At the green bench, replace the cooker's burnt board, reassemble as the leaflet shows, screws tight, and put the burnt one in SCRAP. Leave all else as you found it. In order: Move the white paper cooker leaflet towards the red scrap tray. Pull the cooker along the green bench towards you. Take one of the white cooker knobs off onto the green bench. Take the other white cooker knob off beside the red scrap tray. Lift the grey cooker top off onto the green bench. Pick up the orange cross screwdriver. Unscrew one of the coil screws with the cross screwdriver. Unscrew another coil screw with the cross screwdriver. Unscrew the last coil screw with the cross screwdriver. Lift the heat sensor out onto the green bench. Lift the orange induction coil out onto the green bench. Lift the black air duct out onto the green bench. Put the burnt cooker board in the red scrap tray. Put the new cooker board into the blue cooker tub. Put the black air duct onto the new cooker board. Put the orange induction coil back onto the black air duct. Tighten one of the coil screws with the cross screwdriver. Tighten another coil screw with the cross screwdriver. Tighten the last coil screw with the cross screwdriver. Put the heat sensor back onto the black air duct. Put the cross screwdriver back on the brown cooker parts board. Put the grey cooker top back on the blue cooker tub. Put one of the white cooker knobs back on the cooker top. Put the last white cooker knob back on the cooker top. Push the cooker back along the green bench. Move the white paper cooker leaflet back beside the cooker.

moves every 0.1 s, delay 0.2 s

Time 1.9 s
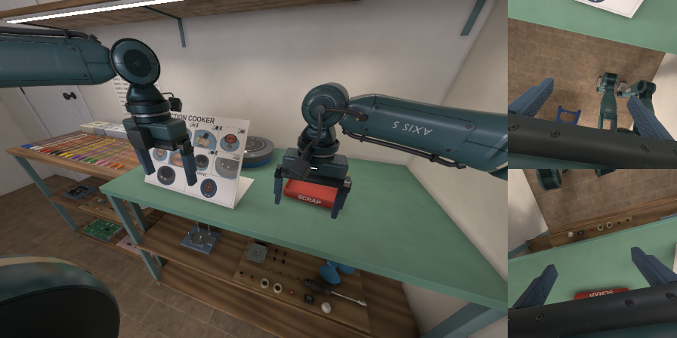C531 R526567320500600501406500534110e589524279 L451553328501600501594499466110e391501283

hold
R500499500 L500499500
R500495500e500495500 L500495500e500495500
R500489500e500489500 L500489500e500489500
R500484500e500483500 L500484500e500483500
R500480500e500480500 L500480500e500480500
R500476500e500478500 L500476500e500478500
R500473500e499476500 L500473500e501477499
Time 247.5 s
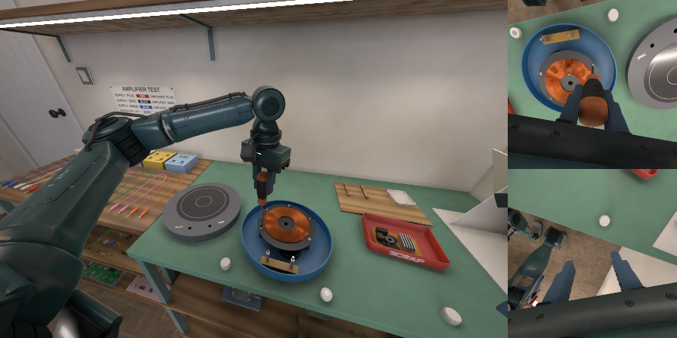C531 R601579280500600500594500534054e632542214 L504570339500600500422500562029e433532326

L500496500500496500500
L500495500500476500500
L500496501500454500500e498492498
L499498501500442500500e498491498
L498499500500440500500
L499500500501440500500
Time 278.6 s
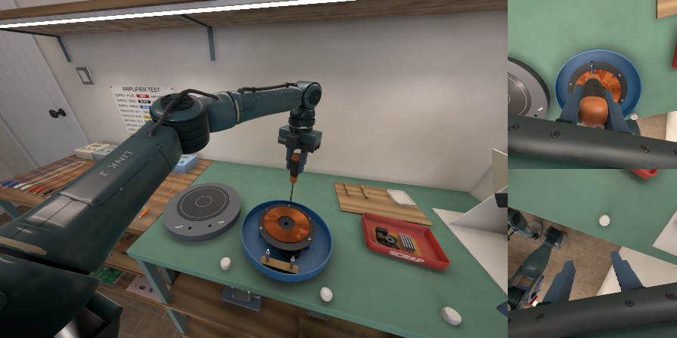C531 R601579280500600500594500534054e632542214 L530569364501600501561500421029e467523323

L499507502500561501500e501503501
L500507502500561501500e501504500
L500507502500561501500e502506501
L500507502500561501500e501506501
L500507502500561501500e501506501
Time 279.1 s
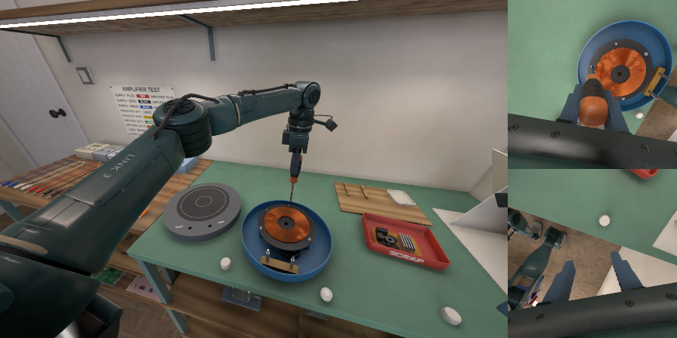C531 R601579280500600500594500534054e632542214 L530569365501600499457500410029e468524323

L501507502500562500500e501505501
L501507502500562500500e501505501
L501507501500561500500e500505501
L501507501500557500500e500505501
L501507501500537500500
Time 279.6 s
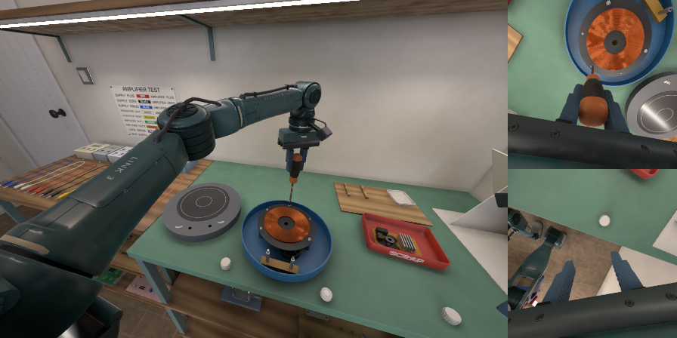C531 R601579280500600500594500534054e633542214 L530569365500600499400500496029e469526323

L501507501500515500500
hold
hold
L501498501
L501490501500496500500
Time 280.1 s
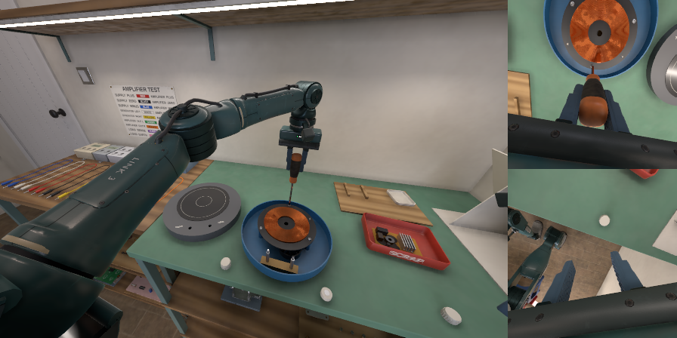C531 R601579280500600500594500534054e633542214 L530569365500600499404500529029e469526323

L500489501501476500500
L499493500501454500500
L498499500501442500500e497496500
L498500500500439500500
L499500499500440500500
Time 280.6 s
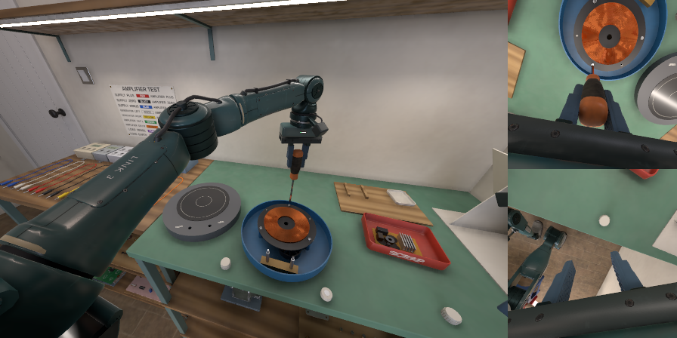C531 R601579280500600500594500534054e632541214 L530566365500600500403500474029e469524323

L499499499500440500500e498496499
L499500499501439500500
L500499499501439500500
L500500499500439500500e500496499
L500500499500440500500
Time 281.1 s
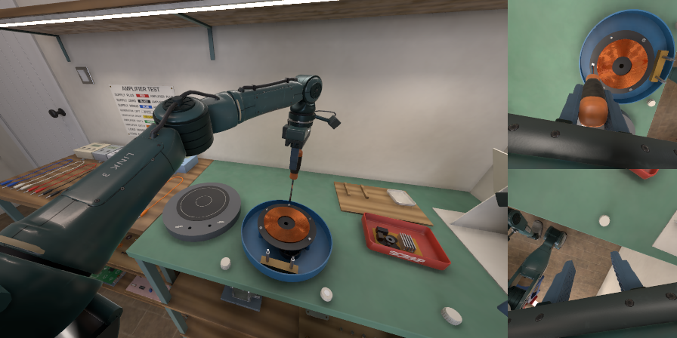C531 R601579280500600500594500534054e632541214 L530566365500600500479500402029e468523323

L500500499501440500500
L501500498500439500500e500496499
L501500499500439500500
L501500499500440500500
L501500499501440500500e501496498
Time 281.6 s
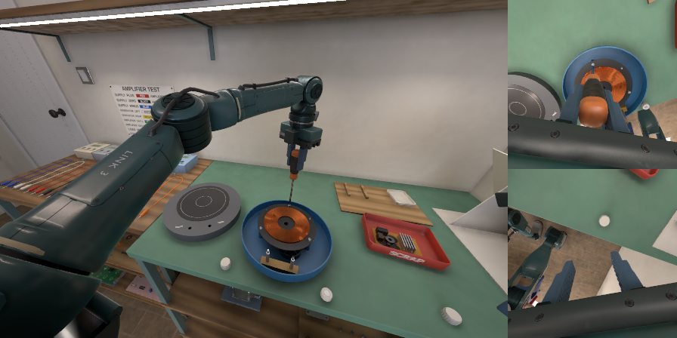C531 R601579280500600500594500534054e632542214 L530566364500600500570500428029e468521322

L501500500501439500500
L501499500501439500500
L500500500500440500500e502495498
L500500500500439500500
L501499501501439500500
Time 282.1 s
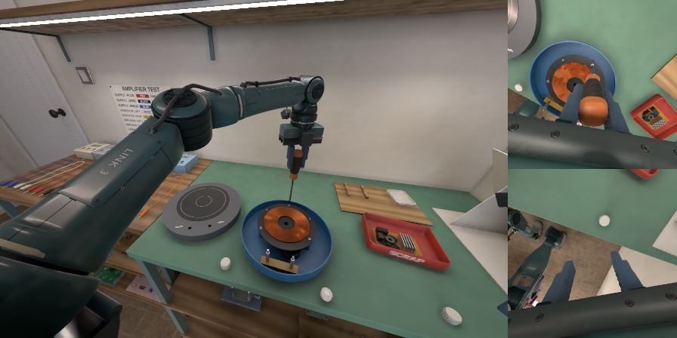C531 R601579280500600500594500534054e632542214 L530566364500600500592500538029e469519321

L501500501501439500500e503496497
L501500501501443500500
L501499500500464500500
L500499500500486500500
hold
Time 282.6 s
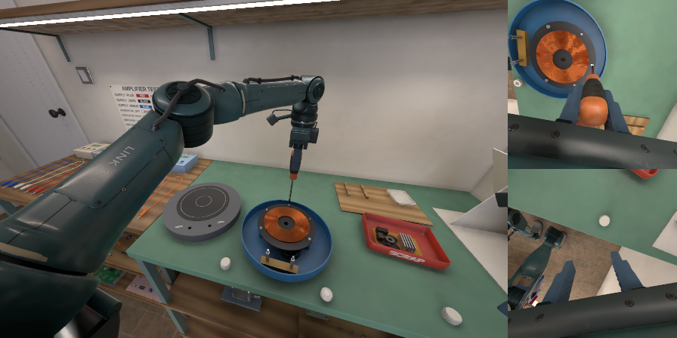C531 R601579280500600500594500534054e632542214 L531566364500600500524500597029e470517320

hold
L500502500
L501504500
L501508500
L500509499500504500500
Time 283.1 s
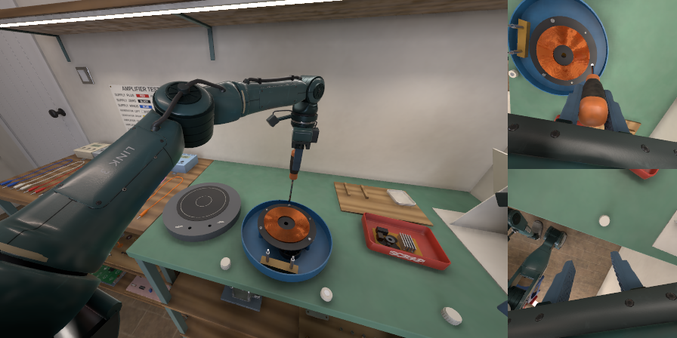C531 R601579280500600500594500534054e632541214 L531567364500600500519500598029e471518320

L499508499500524500500
L499505499500546500500e496503503
L499504499500558500500e498502503
L499504500499561500500e498503502
L499504500499561500500e499505503
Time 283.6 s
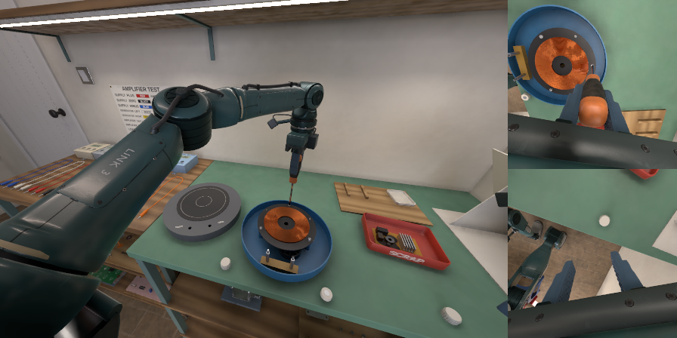C531 R601579280500600500594500534054e632542214 L531570364500600501559499581029e469519321

L499504500499561500500e497505502
L499504500500560500500
L499504501500560500500
L499503501499561500500
L499503501499561500500e499504502
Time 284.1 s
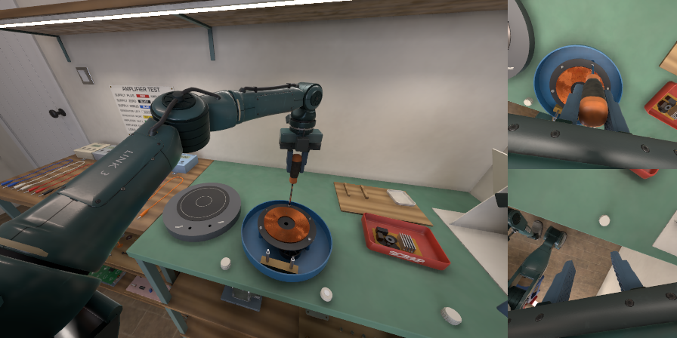C531 R601579280500600500594500534054e632542214 L530570364500600500597500475029e467522322

L499503501500560500500
L499503501500561500500
L500503502499560500500e501505501
L500503502499560500500
L501503502499561500500
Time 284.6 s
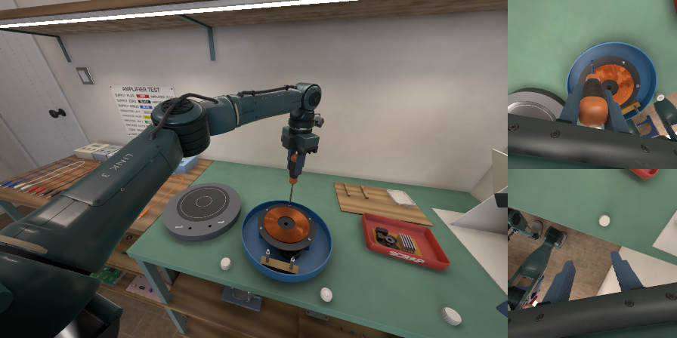C531 R601579280500600500594500534054e632542214 L530570364500600500522500402029e467524323

L501503501500561500500e502503501
L501503501500560500500
L501503501499561500500
L501503502499560500500
L501503501499561500500e502502500
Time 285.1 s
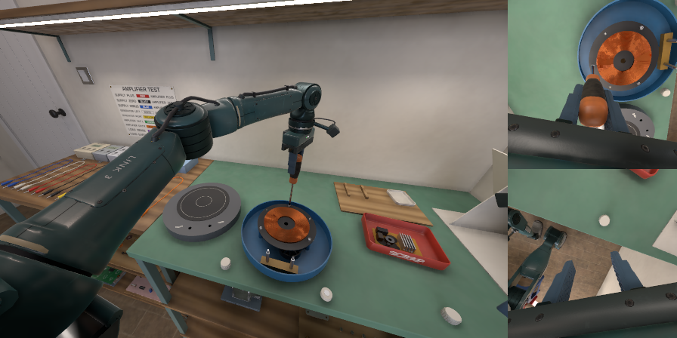C531 R601579280500600500594500534054e632542214 L530570365500600500424500436029e468526324

L501503500500560500500
L502503500500556500500
L501503500500537500500
hold
L500503500500502500500
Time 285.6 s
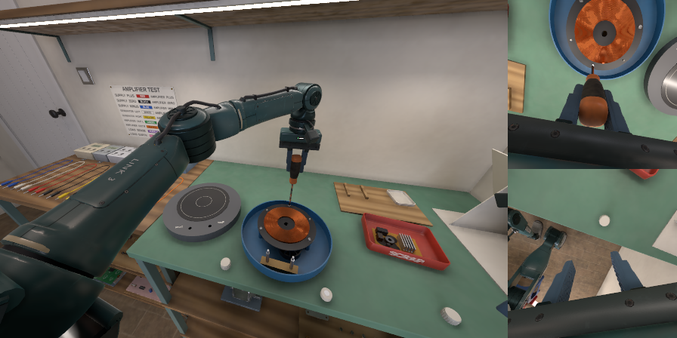C531 R601579280500600500594500534054e632542214 L530570365500600500403500526029e469527324

hold
L501502500
L500499500
L500495500500496500500
L500494500500476500500e502494498
L499496500500453500500e502494499
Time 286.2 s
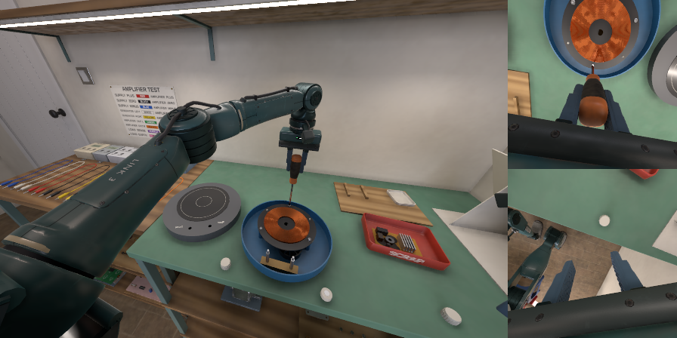C531 R601579280500600500594501534054e632542214 L530570365500600500404500527029e469527323

L499499500500442500500e499496499
L498500500500440500500
L499500500501440501500
L499499499501440501500e498496499
L500499498500439500500
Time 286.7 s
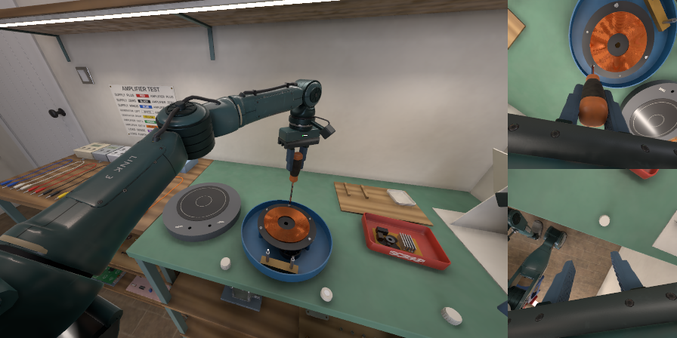C531 R601579280500600500594500534054e632541214 L530568365500600500417500444029e468525323

L499499499500440500500
L500500499500440500500e499497499
L500500498501439500500
L500500498501440500500e498494499
L500500499500440500500
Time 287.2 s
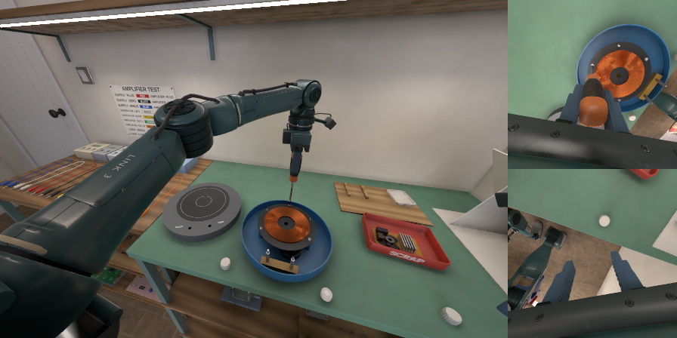C531 R601579280500600500594500534054e632542214 L530568364500600500501500400029e468524323

L501500499500440500500
L501500499501439500500e501495498
L501500499501440500500
L501499499501440500500
L502500500500440500500e502496497
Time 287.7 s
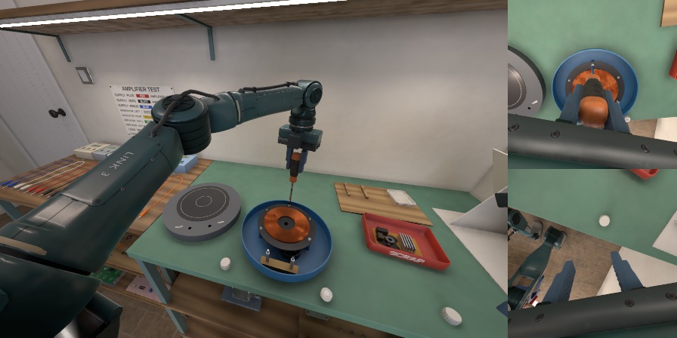C531 R601579280500600500594501534054e632542214 L530569364500600500589500454029e468521322

L502500501500439500500
L501499501501439500500
L500500501501440500500e502496498
L501500501501440500500
L501502501500443500500
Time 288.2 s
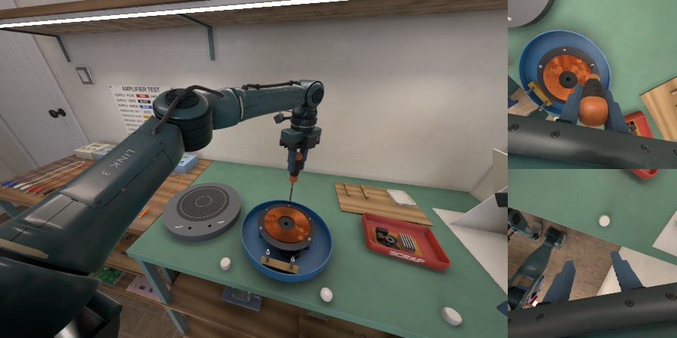C531 R601579280500600500594500534054e632542214 L531569364500600500575500566029e469519321

L500505500500464500500
L499507500500490500500
L500505500500522500500e498500500
L500503499500546500500e499501501
L499503499500558500500
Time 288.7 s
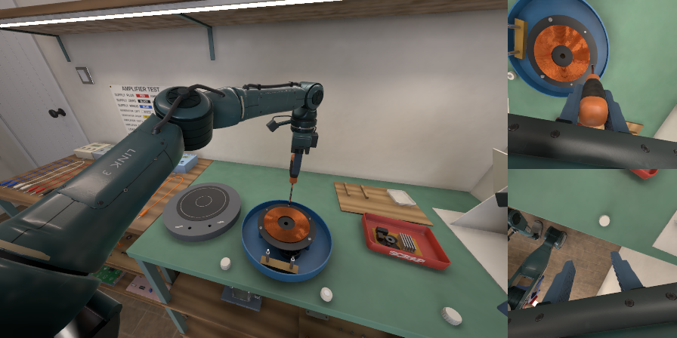C531 R601579280500600500594500534054e632541214 L531570364500600500524500597029e470519321

L499503500499562500500
L499503500499562500500e496504502
L499503500500561500500
L498503500500561500500
L499503501499562500500e498505502
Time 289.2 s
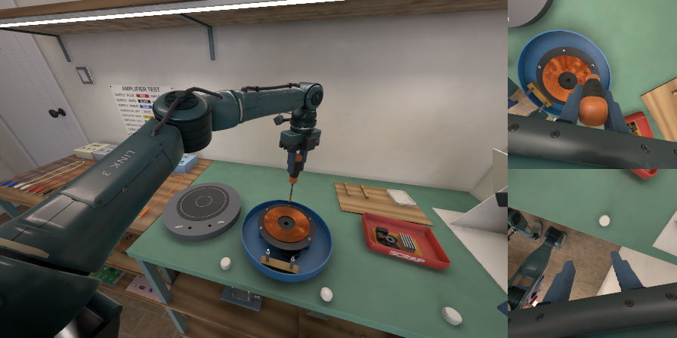C531 R601579280500600500594500534054e632542214 L531570364500600500592500539029e469521322

L499503501499562500500
L499503501499562500500
L499503501500561500500e498504502
L499503502499562500500
L500503502499561500500
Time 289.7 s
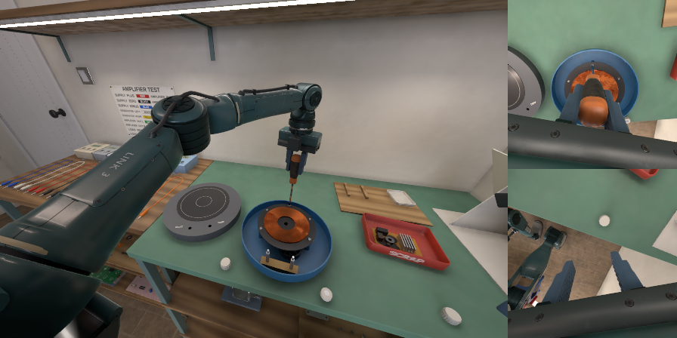C531 R601579280500600500594500534054e632542214 L530570364500600500570500428029e467523323

L500503502499562500500e502504501
L500503501500562500500
L500503501500562500500
L501503501499562500500
L501503502499562500500e503503500
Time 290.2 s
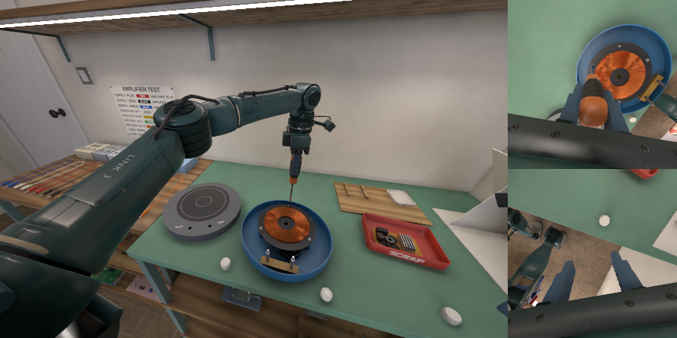C531 R601579280500600500594500534054e632542214 L530570365500600500469500405029e467525324

L501503501499561500500
L501503501499562500500
L502503500500561500500e502504501
L501502500500558500500
L501499500500538500500
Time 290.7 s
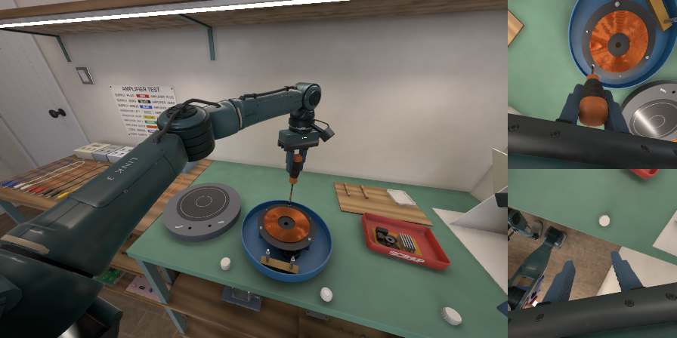C531 R601579280500600500594500534054e632542214 L530570365500600500404500473029e469526324

L500495500500511500500
L500494500500479500500e501494498
L499496500500454500500e499494498
L499499500500442500500e499496499
L498500500500441500500
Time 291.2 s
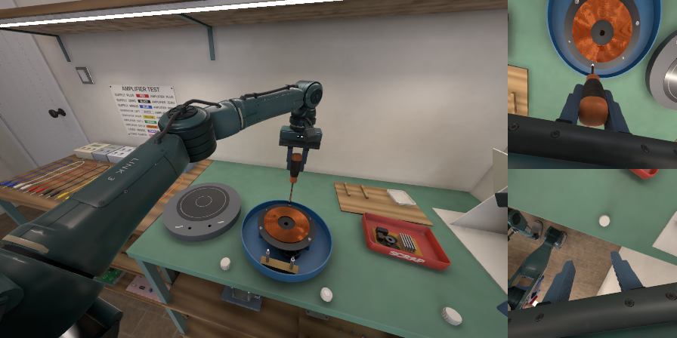C531 R601579280500600500594500534054e632542214 L530569365500600500401500515029e469526323

L498499500501439501500
L499499499501440500500e497496500
L500500498501439500500
L499500499500440500500
L499500499500439500500e500496499
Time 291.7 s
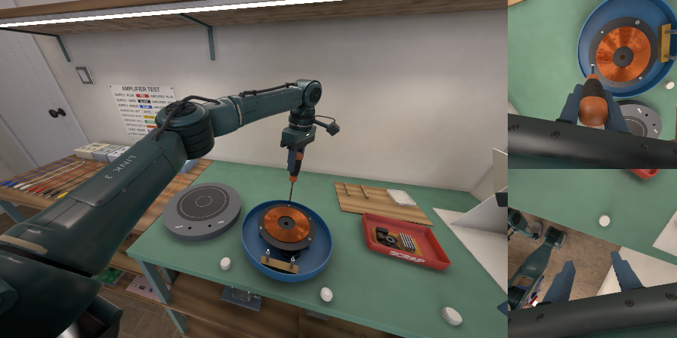C531 R601579280500600500594500534054e632541214 L530568365500600500448501414029e468524323

L500500499500440500500
L501499498500440500500
L501500498500440500500e500494498
L501500499501440500500
L501499499501440500500
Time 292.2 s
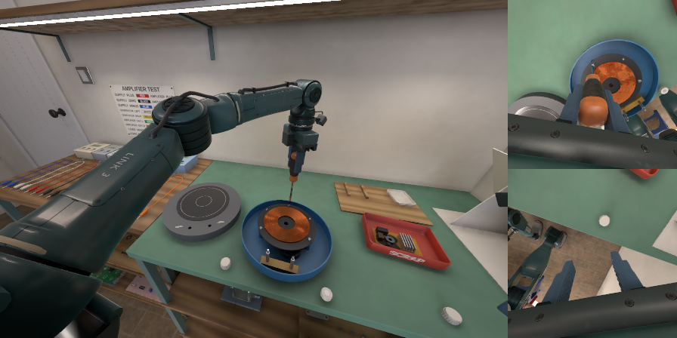C531 R601579280500600500594500534054e632541214 L530568364500600500543500410029e468523323

L501500499500440500500
L501500500500439500500e502496498
L501500500501439500500
L501499500501440500500
L501500500501441500500e504496498
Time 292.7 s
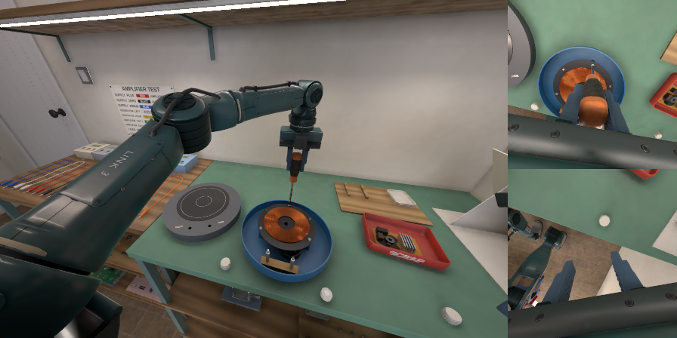C531 R601579280500600500594500534054e632542214 L530569364500600500600500508029e468520322

L501500501500440500500
L501500501501439500500
L500502501501443500500e503495498
L500502501500464500500
L501500500500486500500
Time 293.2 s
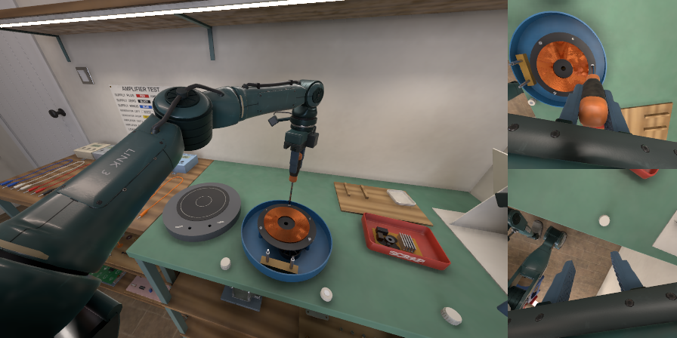C531 R601579280500600500594500534054e632541214 L531569364500600500540500592029e470519321

hold
L500499500
hold
hold
hold
L499499500
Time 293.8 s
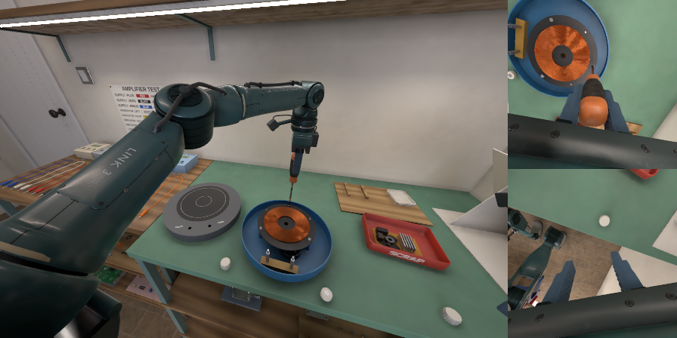C531 R601579280500600500594500534054e632542214 L531569364500600500519500598029e470518320

hold
hold
hold
L500504500
L500507500500504500500
L500506500500524500500
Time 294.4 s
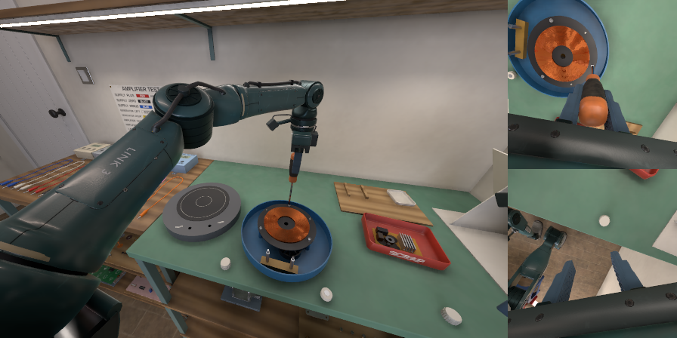C531 R601579280500600500594500534054e632542214 L531569364500600500519500598029e470518320

L499503500500546500500
L499503499499558500500e497504502
L499503500499560500500
L499503500500561500500
L498503500500561500500
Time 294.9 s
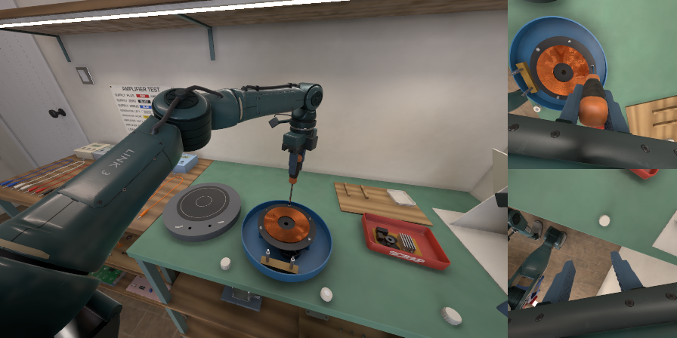C531 R601579280500600500594500534054e632542214 L531570364500600500575500566029e469520322

L498503500499561500500e497503502
L498503501499561501500
L499503501500561501500
L498503501500561500500e498503502
L498503502499562500500
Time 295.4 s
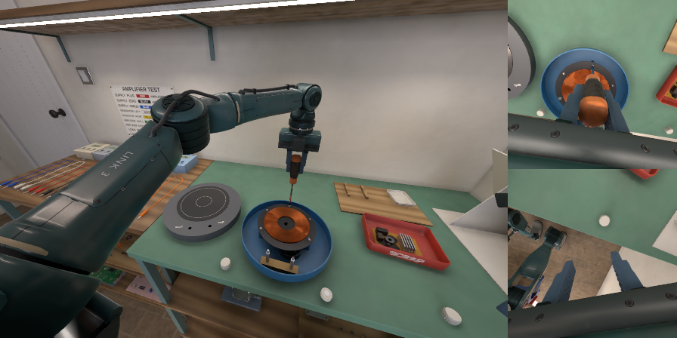C531 R601579280500600500594500534054e632542214 L530570364500600500589500455029e467523323

L499503502499561500500
L500503502500560501500
L500503501500561500500e501503501
L500503502500561500500
L500503502500562500500
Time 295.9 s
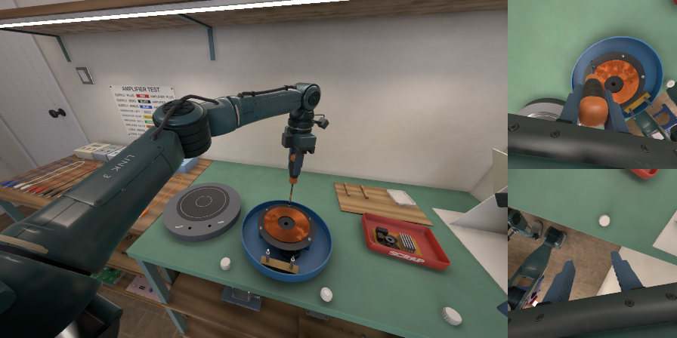C531 R601579280500600500594500534054e632542214 L530570365501600500501500400029e467524323

L500503502500560500500
L501503501500561500500e503502501
L501502501500561500500
L501502501500561501500
L501502501500561500500
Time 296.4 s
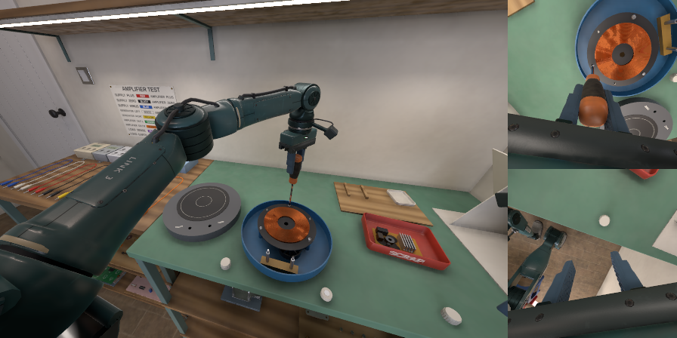C531 R601579280500600500594500534054e632542214 L530570365501600500412500453029e468526324

L501502501500556500500e502501500
L501498501500536500500
L500495500500511501500
L499494500501479501500
L499496500501454500500
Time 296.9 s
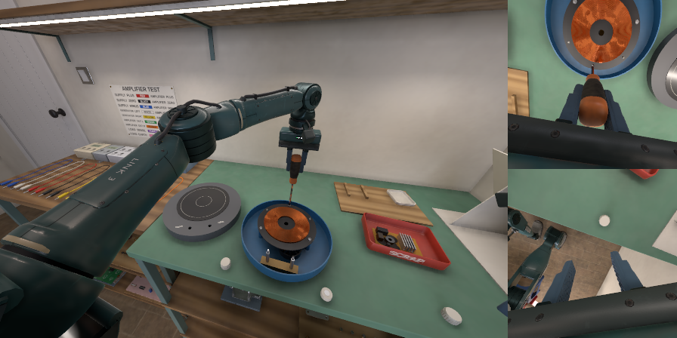C531 R601579280500600500594501534054e632541214 L530569365500600499403500526029e469526323

L499498500501442500500e498496499
L499500500500440500500
L499499499500440500500
L499500499500440500500e497497499
L499500499501440500500
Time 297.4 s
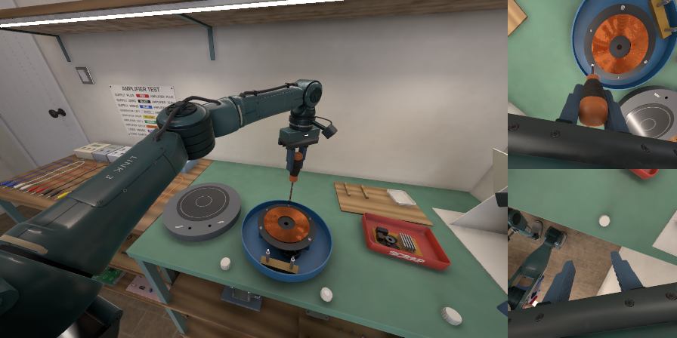C531 R601579280500600500594500534054e632541214 L530568365500600500417500444029e469525323

L499500499501439500500
L500500499500440500500e498495498
L500500499500439500500
L500499498501439500500
L501500498501440500500
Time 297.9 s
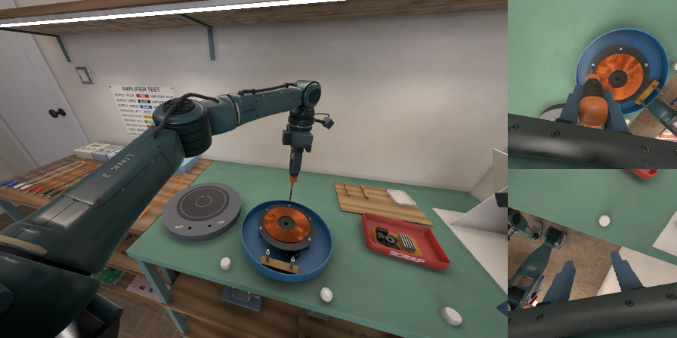C531 R601579280500600500594500534054e632542214 L529569364500600500523500403029e468523323

L501499499500439500500e500495497
L501500499500440500500
L501499500501440500500
L501500500501440500500e502496498
L501500500500440500500
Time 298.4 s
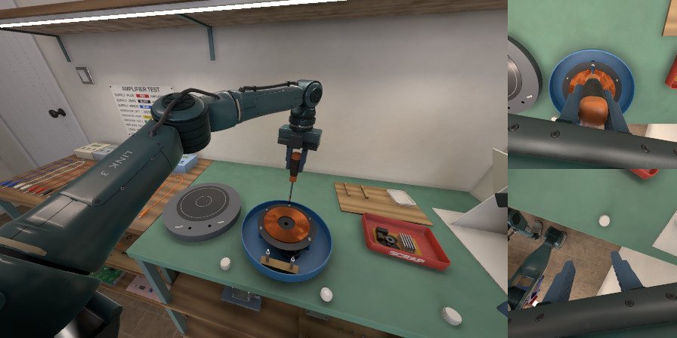C531 R601579280500600500594501534054e632542214 L530569364500600500594500465029e468521322

L501500500500440500500
L501500500501439500500e502495498
L501500501501440500500
L501500501501440500500
L501502501500443500500e503498498
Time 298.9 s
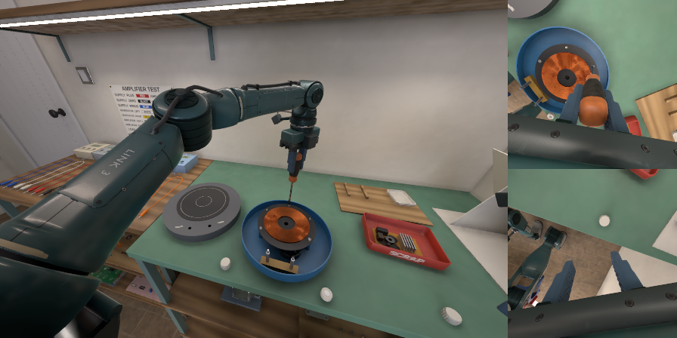C531 R601579280500600500594500534054e632542214 L531569364500600500567500574029e469519321

L501505500500464500500
L500506500501490500500
L499505500500522500500
L499503500500546500500
L499503499499558500500e497503502
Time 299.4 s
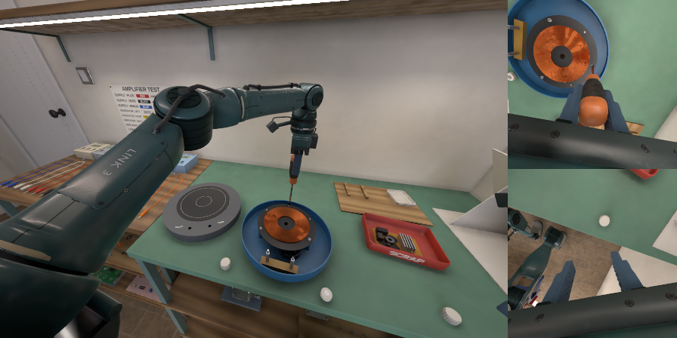C531 R601579280500600500594500534054e632542214 L531570364500600500532500595029e469520321

L499503500499561500500
L498503500499562500500
L498503500500561500500e497504503
L498503500500562500500
L498503500500561500500
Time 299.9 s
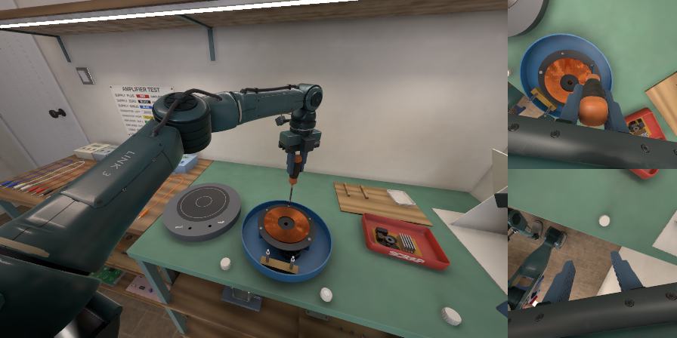C531 R601579280500600500594500534054e632542214 L530570364501600500598499518029e468521322

L498503501499562501500e500505502
L499503502499562501500
L499503502500562501500
L499503502500561500500e499503501
L499503502499562500500
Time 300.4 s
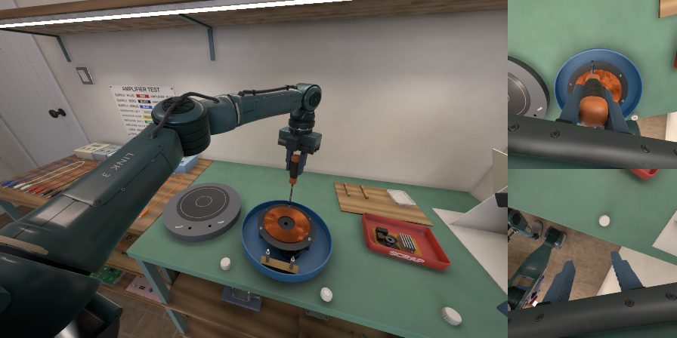C531 R601579280500600500594500534054e632542214 L530570364500600500570500428029e467523323

L499503502500561500500
L500503502500561500500
L500503502500561500500e501503501
L500503502500561500500
L501503501500562500500
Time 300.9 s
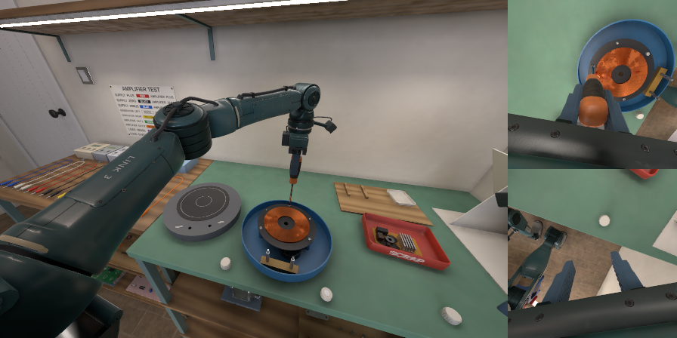C531 R601579280500600500594500534054e633542214 L530570365501600500459500409029e468525324

L501502502500562500500e502502500
L501502501500562500500
L501502501500561500500
L501502501500557500500
L501502501500537500500
